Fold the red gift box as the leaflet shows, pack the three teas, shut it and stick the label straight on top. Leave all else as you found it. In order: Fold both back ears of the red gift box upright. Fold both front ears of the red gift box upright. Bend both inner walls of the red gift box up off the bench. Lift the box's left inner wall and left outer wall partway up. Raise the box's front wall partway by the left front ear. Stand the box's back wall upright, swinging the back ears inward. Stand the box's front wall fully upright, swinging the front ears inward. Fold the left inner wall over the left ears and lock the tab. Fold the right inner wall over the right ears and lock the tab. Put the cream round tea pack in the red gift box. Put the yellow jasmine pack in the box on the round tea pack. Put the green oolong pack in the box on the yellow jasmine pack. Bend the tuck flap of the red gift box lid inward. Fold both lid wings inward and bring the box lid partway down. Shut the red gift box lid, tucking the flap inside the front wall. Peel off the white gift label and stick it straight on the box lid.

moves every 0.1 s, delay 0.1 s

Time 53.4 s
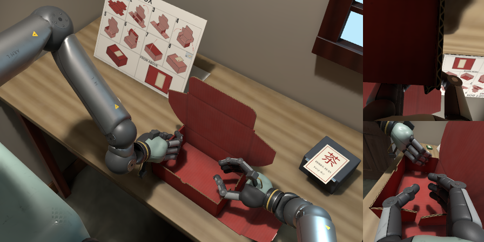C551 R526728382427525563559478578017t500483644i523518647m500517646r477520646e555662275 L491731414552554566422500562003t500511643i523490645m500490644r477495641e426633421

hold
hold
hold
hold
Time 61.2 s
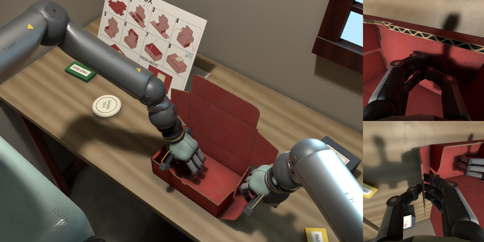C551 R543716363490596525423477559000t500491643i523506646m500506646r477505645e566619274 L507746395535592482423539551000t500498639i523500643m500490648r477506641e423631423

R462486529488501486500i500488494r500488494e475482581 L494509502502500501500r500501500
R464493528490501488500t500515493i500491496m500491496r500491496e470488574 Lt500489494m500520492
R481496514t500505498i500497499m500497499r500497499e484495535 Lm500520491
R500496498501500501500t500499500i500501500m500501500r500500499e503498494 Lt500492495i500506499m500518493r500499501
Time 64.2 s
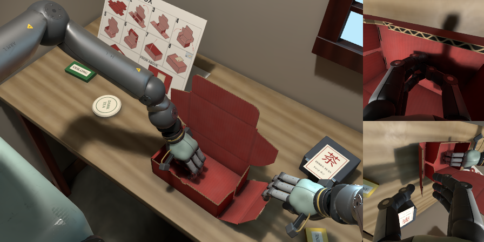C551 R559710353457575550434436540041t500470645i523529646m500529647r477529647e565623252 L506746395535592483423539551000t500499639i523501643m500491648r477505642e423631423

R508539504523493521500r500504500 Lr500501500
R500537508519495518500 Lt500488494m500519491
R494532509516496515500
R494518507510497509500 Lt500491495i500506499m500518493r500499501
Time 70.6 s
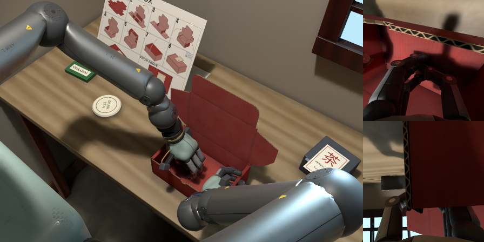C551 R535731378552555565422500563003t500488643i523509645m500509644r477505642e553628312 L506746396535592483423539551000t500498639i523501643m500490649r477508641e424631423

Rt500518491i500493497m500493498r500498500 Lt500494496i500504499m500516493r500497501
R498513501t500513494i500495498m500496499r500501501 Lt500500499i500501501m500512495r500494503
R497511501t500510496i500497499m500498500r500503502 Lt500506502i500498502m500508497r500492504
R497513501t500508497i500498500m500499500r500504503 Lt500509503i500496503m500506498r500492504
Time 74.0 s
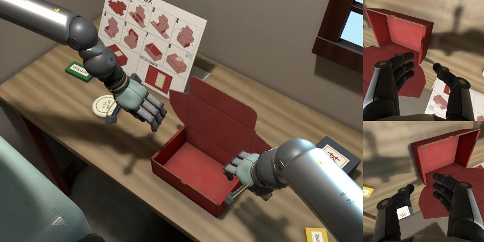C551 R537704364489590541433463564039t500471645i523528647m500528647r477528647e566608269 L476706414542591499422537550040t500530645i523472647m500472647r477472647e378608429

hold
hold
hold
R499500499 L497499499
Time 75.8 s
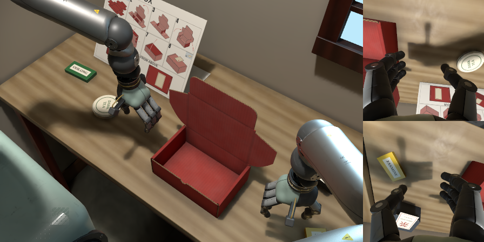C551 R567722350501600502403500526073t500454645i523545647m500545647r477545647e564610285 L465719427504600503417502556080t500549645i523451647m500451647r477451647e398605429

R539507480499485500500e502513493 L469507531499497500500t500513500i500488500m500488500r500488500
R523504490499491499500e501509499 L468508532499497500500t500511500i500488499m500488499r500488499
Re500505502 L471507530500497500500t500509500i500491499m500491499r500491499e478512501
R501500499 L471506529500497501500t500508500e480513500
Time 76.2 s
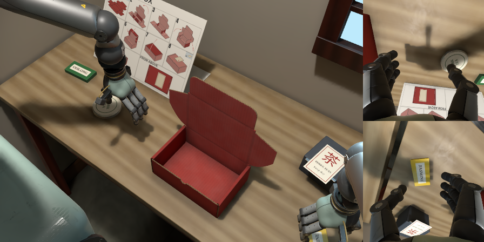C551 R585725340499600500400499505074t500454645i523545647m500545647r477545647e565615279 L452722440502600502415500553109t500563645i523437647m500437647r477437647e388610430

R499499498500500500500 L470506529499497501500i500497500m500497500r500497500
L472505528499497500500t500503499
L473505526499497500500
L479505519
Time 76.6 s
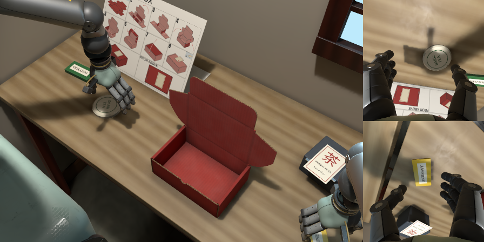C551 R586725340500600499400500504074t500454645i523545647m500545647r477545647e565616279 L439725453501600500413500549122t500571645i523431646m500431646r477431646e378614430

L487502514500499501500e497507501
L494500507e500508501
L497500501
L499500499501500500500
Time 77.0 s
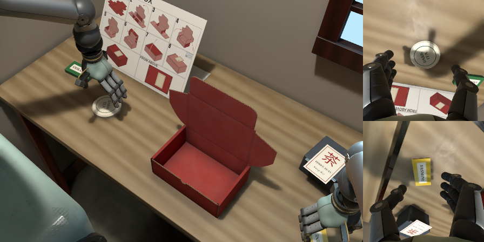C551 R586725340500600499400500504074t500454645i523545647m500545647r477545647e565615279 L433727460500600499412500547122t500571644i523431647m500431647r477431647e375616429

hold
hold
hold
L500499499
L501499498
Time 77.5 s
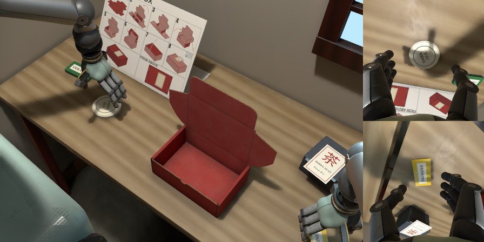C551 R586725340500600499400500504074t500454645i523545647m500545647r477545647e565616279 L432727460500600500412500547123t500571644i523431647m500431647r477431647e375617429

R500499499
hold
hold
R500513498500501500500 L499513502
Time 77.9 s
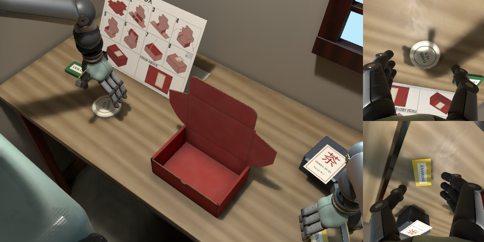C551 R586725340500600499400500504074t500454645i523545647m500545647r477545647e565616279 L433727459500600500412500547123t500571644i523431647m500431647r477431647e375617429

R501527497 L499527505
R502535497501501500500 L499536505
R502535498 L500535504t500500501
R500528498 L499528501
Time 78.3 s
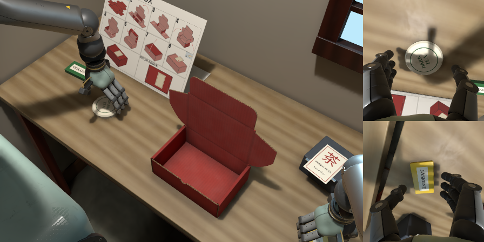C551 R587737339500600500400500506074t500454645i523545647m500545647r477545647e565621281 L433739461499600500412500547123t500571644i523431647m500431647r477431647e379622430

R499517499 L499518499
R499508499 L498509499
hold
Lt500499500
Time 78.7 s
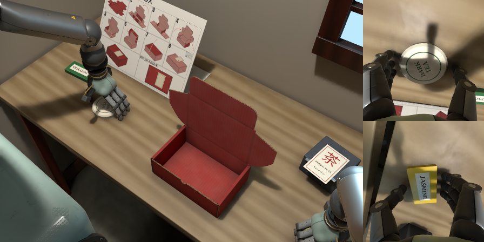C551 R587744339500600500400500506074t500454645i523545647m500545647r477545647e565627283 L433746462500600500412499547123t500572645i523431646m500431647r477431647e382627430

Rt500502500i500498500m500499500r500499500 L499501499t500498500i500502500m500502500r500502500
Rt500506500i500495500m500495500r500495500 Lt500495500i500506500m500505500r500505500
Rt500509500i500491500m500492500r500492500 Lt500491500i500509500m500509500r500509500
Rt500511500i500489500m500489500r500489500 Lt500488500i500511500m500511500r500511500
Rt500512500i500488500m500488500r500488500 Lt500488500i500512500m500512500r500512500
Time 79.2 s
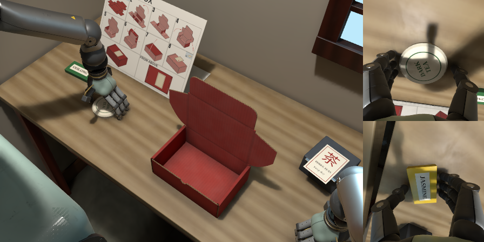C551 R587744339500600500400500506064t500459645i523539647m500541647r477540647e565627283 L433746462500600500412499547115t500569644i523436646m500436646r477437646e382627430

Rt500512500i500488500m500488500r500488500 Lt500489500i500512500m500512500r500512500
Rt500505500i500493500m500488500r500492500 Li500512500m500512500r500511500
Rt500504499i500499499m500500499r500499499 Lt500491501i500507501m500501501r500506501
Rt500509498i500498499m500500499r500498499 Lt500498501i500501500m500501500r500501500
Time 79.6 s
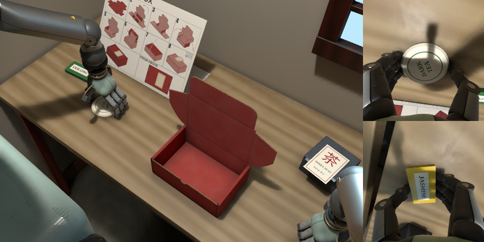C551 R587744339500600500400500506051t500464646i523532647m500532647r477532648e565627283 L433746462500600500412500547096t500561644i523448646m500447646r477449646e382627430

Rt500513497i500497499m500498499r500496499 Lt500498502i500501501m500504501r500501501
Ri500495499m500496499r500495499 Lt500494502i500504500m500509500r500504500
Rt500512498i500494499m500494499r500493499 Lt500491502i500506501m500509501r500506501
Ri500493499 Lr500505500
Lt500486501i500508500m500512500r500508500
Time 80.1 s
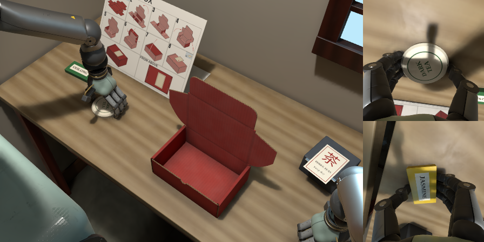C551 R587744339500600500400500506050t500466645i523533647m500533647r477533647e565627283 L433746462500600500412500547094t500559645i523450647m500447647r477451647e382627430

hold
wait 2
R497488500 L499494497
R492474501500502500500e502484497 L502484494e500490501
R476460506501509499500e502477492 L513470484500501499500e498483501
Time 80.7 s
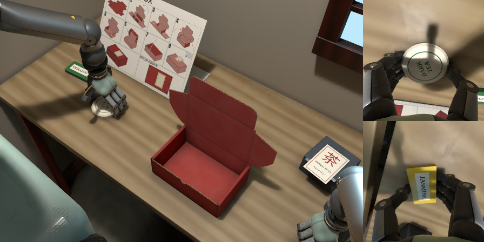C551 R586743339500600500400500506050t500466645i523533647m500533647r477533647e565626283 L433745461500600500412500547093t500559645i523452646m500448646r477452646e382627430

R458452510501515499500 L523461472501502499500e501480501
R444452514502520499500 L533463461502503500500
R439458516502522500500 L540471454501504500500
R445467516502519500500 L545476451501505499500
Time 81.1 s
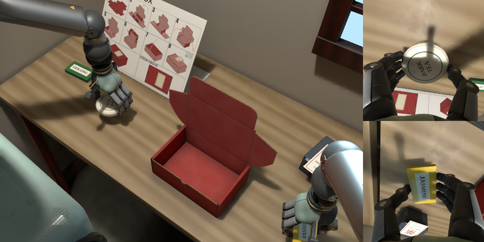C551 R570724344502600502403501526050t500466645i523533647m500533647r477533647e566616277 L442731451501600502413500550093t500559645i523452646m500448646r477453647e381619430

R459476512501515500500 L544477452501505499500e533489500
R478487506501508500500 L544480452501504500500e542490498
L547483452501504500500e547493496
R499499498500501501500 L549490453501504499500e552498492
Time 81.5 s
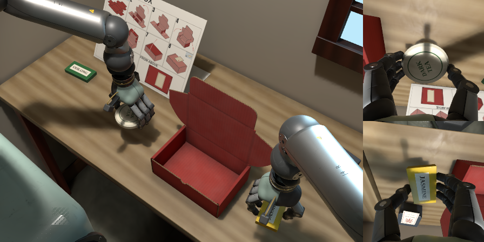C551 R552713349504600504411501546050t500466645i523533647m500533647r477533647e565613280 L463722430502600503417500555093t500559645i523452646m500448646r477452647e395615430

L553495455501503499500
L553500457501502500500
L553501457500502499500
L551503459500503499500e554507475
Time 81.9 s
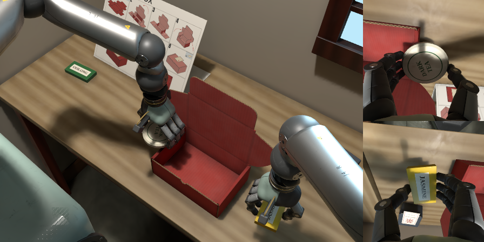C551 R552713349503600504412501547050t500466645i523533647m500533647r477533647e565613280 L486719410503600505419499559093t500559645i523452646m500448646r477453647e419615425

R499499500 L546509464e551510472
L536527474499501501500e543522472
Re499497503 L522545485496501502500e531532476
L510547494496501502500
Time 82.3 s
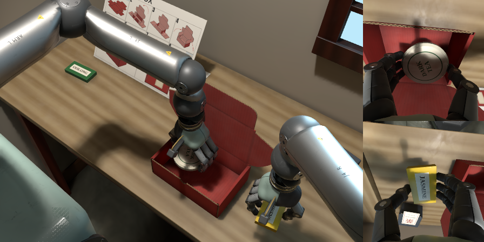C551 R553713349503600504412500547050t500466645i523533647m500533647r477533647e565613280 L506725395502600504421499561093t500559645i523452646m500448646r477453647e441621414

L503540499498500501500
L499528500
L499516500t500491500i500504500m500509500r500504500
L499506500t500497500i500501500m500503500r500501500
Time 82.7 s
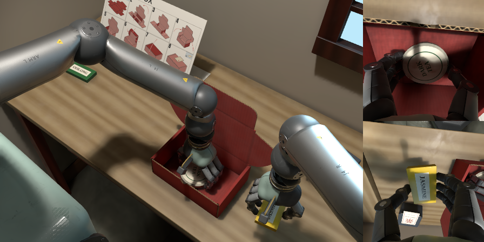C551 R552713349503600504412500547050t500466645i523533647m500533647r477533647e565612281 L510743393499600500421500562093t500559645i523452646m500448646r477453647e447632407

Lt500501500i500499500m500499500r500499500
L498500500
Li500499500m500499500r500498500
Lt500500501i500498500m500499500
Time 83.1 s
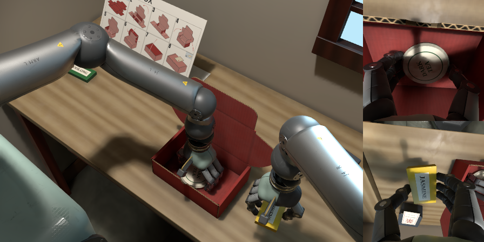C551 R553713349503600504412500547050t500466645i523533647m500533647r477533647e565612280 L510745393500600500421500562097t500561645i523451646m500447646r477452646e447634407

Lt500502500i500496500m500497500r500496500
Lt500505500i500490500m500493500r500490500
Lt500505500i500486500m500492500r500486500
Lt500503500i500486500m500495500r500485500
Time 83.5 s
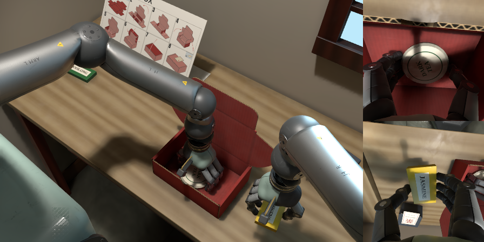C551 R553713349503600504412500547050t500466645i523533647m500533647r477533647e565612280 L510745393500600500421500562101t500563645i523447646m500444646r477448646e447634407

Lt500499500i500494500r500489499
Li500501500r500496500
Lt500499500r500503500
Li500503500r500505500
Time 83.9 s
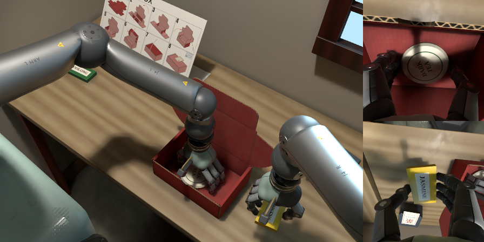C551 R553713349503600504412500547050t500466645i523533647m500533647r477533647e565612280 L510745393500600500421500562108t500564645i523437646m500439646r477434646e447634407

Lt500499500r500502500
Lt500499500r500501500
Lt500496501i500502501m500502501r500502501
Lt500492501i500504501m500504501r500504501
Lt500491501i500505501m500505501r500505501
R498499500 Lt500493501
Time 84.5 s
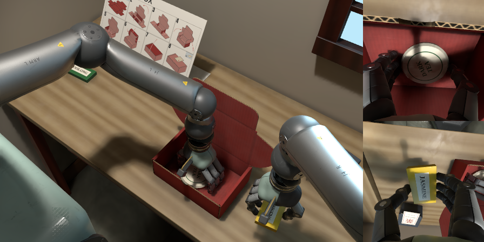C551 R553713349503600504412500547050t500466645i523533647m500533647r477533647e565612280 L510745393500600500421500562105t500562645i523440647m500440647r477439647e447634407

Lt500496501r500502500
R498499500 Lt500499500i500501500m500500499
Lt500501500i500499500m500499500r500499500
Lm500498500
Lt500502500i500498500r500498500
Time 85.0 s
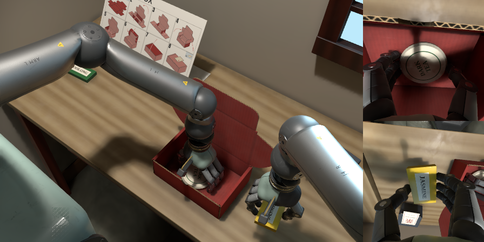C551 R552713349503600504412500547050t500466645i523533647m500533647r477533647e565612281 L510745393500600500421500562099t500558646i523442647m500442647r477442647e447633407

R497500502 L498493499t500503500i500497500m500498500r500497500
R494503506500502500500 L499479499501500499500t500507500i500493500m500493500r500493500
R491506512501505499500 L499461498502500498500t500512500i500491500m500491500r500488499
R487508517501508499500 L497447498504500497500t500513499i500491500m500488499r500488499e494466510
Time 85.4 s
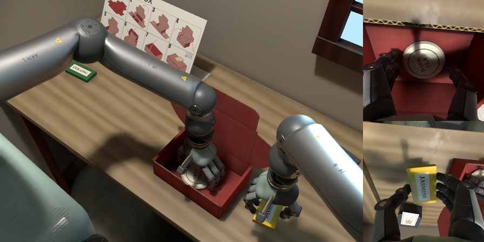C551 R551715351503600504413500549050t500466645i523533647m500533647r477533647e565613282 L510739393501600501421500562108t500563646i523437647m500437647r477437647e446631408

R478508524501508500500 L487448504504499497500i500491499e485465515
R466505533501505500500 L472463515t500506499m500495500e472475521
R456502541501503499500 L458482526501498499500e460488526
R449501546500503499500e477505555 L448494534i500499500e453492527
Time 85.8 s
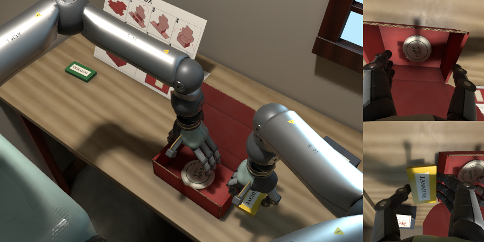C551 R540718363504600505418500557050t500466645i523533647m500533647r477533647e562616295 L502720397505600506421500561126t500574645i523427646m500426646r477427646e438618416

R448500546500503500500e473504555 L444499537500498500500
R448500546501502500500e468506553 L444499538501498500500
R455512539500502501500e466513547 L446502537501497500500
R466527531498502502500 L449504541502496499500
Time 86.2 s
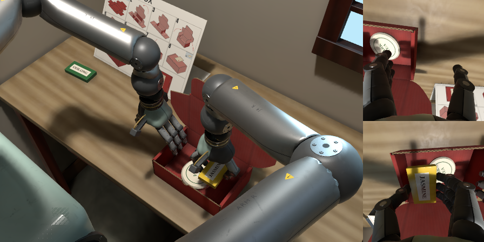C551 R518719384504600505420500560050t500466645i523533647m500533647r477533647e550618318 L479720414505600507419500558126t500575645i523426646m500426647r477427646e415614427

R480538519496501503500 L455507544502495499500
R491539510497500503500 L462510546502494499500
R498532503 L476509547502494499500e475503501
R500520499 L496504547502496499500
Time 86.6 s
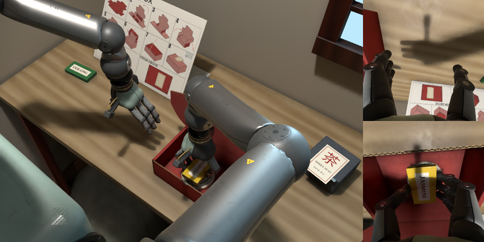C551 R510735391500600499421501562050t500466645i523533647m500533647r477533647e537628332 L459724434506599510414500551126t500575645i523427647m500426647r477427646e391616430

R502511497 L498500548
L482500546
L462502546e475500500
R499499499 L453501545501499499500e470499499
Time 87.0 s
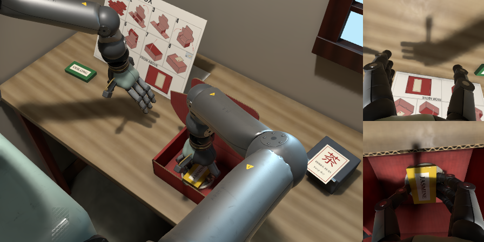C551 R510739391500600500421500562050t500466645i523533647m500533647r477533647e537633332 L454725455506599511413500550126t500575645i523427647m500426647r477427646e387617430

L451501544e475500497
L451502543
L453500543
L453500543
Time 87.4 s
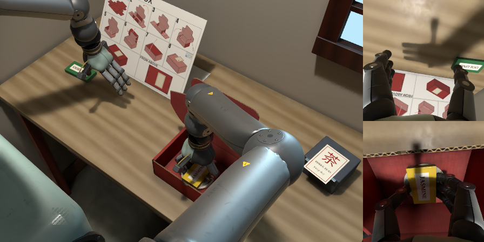C551 R510739391500600500421500562050t500465645i523533646m500533647r477533647e536632332 L432726475507599512413500549126t500575645i523427647m500426647r477427646e374617429

L450501544
L451501544
L456501539
L469499528
